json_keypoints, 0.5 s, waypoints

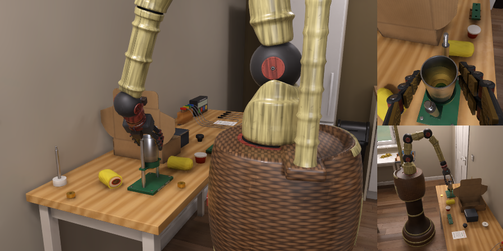R 459 -274 1030, 0 -74 -68, -100 0 0, 69. Base. Camera 83 917 1432, 18 -95 -26, -98 -19 -1
{"arm": {"points": [458.3, -185.6, 1111.0, 503.2, -273.9, 1030.0, 414.4, -274.2, 1029.9]}, "base": [0.0, 0.0, 0.000]}

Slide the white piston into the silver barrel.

{"arm": {"points": [484.5, -181.0, 1194.1, 530.6, -264.5, 1113.8, 463.3, -273.3, 1112.9]}}
